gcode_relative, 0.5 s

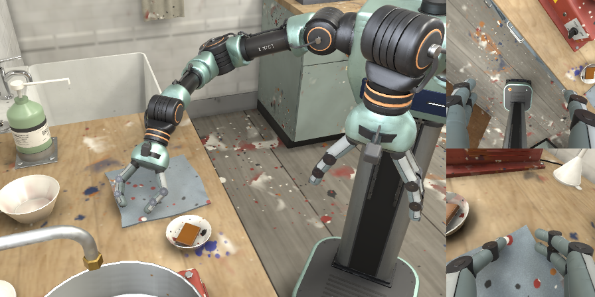R 586 -497 36, 75 9 -65, 30 -93 21, 42, tips 0 -30 145, 12 29 147, -12 29 147. L 624 -14 294, -1 0 -100, 0 -100 0, 126, tips 0 75 145, 12 -74 147, -12 -74 147. Camera 1158 24 716, -73 -37 -57, -46 89 0

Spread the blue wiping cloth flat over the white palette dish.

T1 G91 G1 X0.4 Y-0.4 Z-10.5 A2.4 B0.6 C-2.8 S41.9
